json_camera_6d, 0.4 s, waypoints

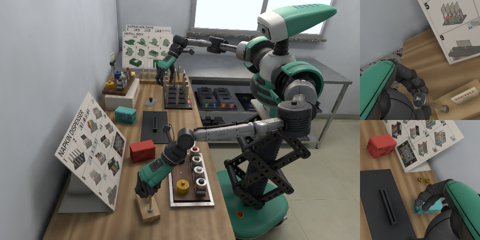R -75 -202 1289, -7 85 53, -71 33 -63, 51, tips 15 13 124, 24 80 125, 6 80 125, -10 40 66, -22 39 59. L -97 229 791, -7 84 53, 90 -18 39, 18, tips 15 -30 124, 24 -63 126, 6 -63 125, -10 -40 60, -21 -39 54. Base. Camera 751, 7 -85 -53
{"right": {"position": [-0.075, -0.202, 1.289], "rotation": [0.705, 0.418, -0.573, -0.705, 0.332, -0.627], "gripper": 0.051, "thumb": [0.015, 0.013, 0.124], "index": [0.024, 0.080, 0.125], "middle": [0.006, 0.080, 0.125], "ring": [-0.010, 0.040, 0.066], "little": [-0.022, 0.039, 0.059]}, "left": {"position": [-0.097, 0.229, 0.791], "rotation": [-0.426, -0.506, 0.750, 0.902, -0.177, 0.393], "gripper": 0.018, "thumb": [0.015, -0.030, 0.124], "index": [0.024, -0.063, 0.126], "middle": [0.006, -0.063, 0.125], "ring": [-0.010, -0.040, 0.060], "little": [-0.021, -0.039, 0.054]}, "base": [0.000, 0.000, 0.000]}

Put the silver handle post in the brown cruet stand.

{"right": {"position": [-0.074, -0.202, 1.290], "rotation": [0.712, 0.418, -0.565, -0.699, 0.336, -0.631], "gripper": 0.051, "thumb": [0.015, 0.012, 0.124], "index": [0.024, 0.080, 0.125], "middle": [0.006, 0.080, 0.125], "ring": [-0.010, 0.040, 0.066], "little": [-0.021, 0.040, 0.058]}, "left": {"position": [-0.073, 0.144, 0.777], "rotation": [-0.670, -0.436, 0.600, 0.739, -0.315, 0.596], "gripper": 0.004, "thumb": [0.017, -0.050, 0.118], "index": [0.022, -0.053, 0.123], "middle": [0.005, -0.055, 0.121], "ring": [-0.010, -0.041, 0.057], "little": [-0.021, -0.040, 0.052]}, "base": [0.000, 0.000, 0.000]}
